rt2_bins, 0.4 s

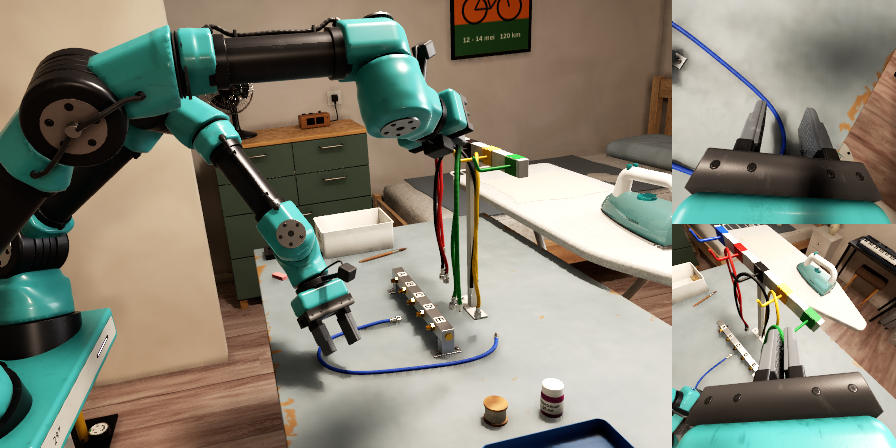R 852 -181 1217, 64 65 -40, 77 -54 35, 5. L 650 -147 867, 28 -56 -78, -90 -44 -1, 42. Camera 568 -961 1370, 11 94 -33, 98 -15 -9

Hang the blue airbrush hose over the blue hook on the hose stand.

0 134 129 128 128 125 127 255 128 127 124 128 128 128 196
